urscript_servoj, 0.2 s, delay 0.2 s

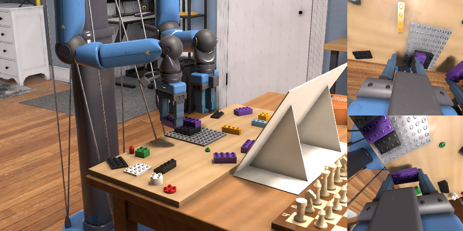R joints -25 -11 109 0 -99 -51, 328 -98 97, 0 -1 -100, 97 -25 0, 63. L joints -29 -7 106 0 -99 29, 341 65 98, 0 0 -100, -1 -100 0, 44. Torso joints 756. Base. Camera 1198 -1174 561, -59 74 -31, 78 62 -1
servoj([-0.4332, -0.1992, 1.9099, -0.0015, -1.7215, -0.8826]) # right
rq_move(85) # right
servoj([-0.5072, -0.1296, 1.8480, 0.0037, -1.7256, 0.4995]) # left
rq_move(137) # left
set_torso([0.756])
set_base([0.000, 0.000, 0.0000])

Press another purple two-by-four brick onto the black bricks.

servoj([-0.6589, -0.1203, 1.8419, 0.0019, -1.7282, -0.8839]) # right
rq_move(112) # right
servoj([-0.1653, -0.0913, 1.7979, -0.0001, -1.7129, 0.1570]) # left
set_base([0.000, 0.000, -0.0002])
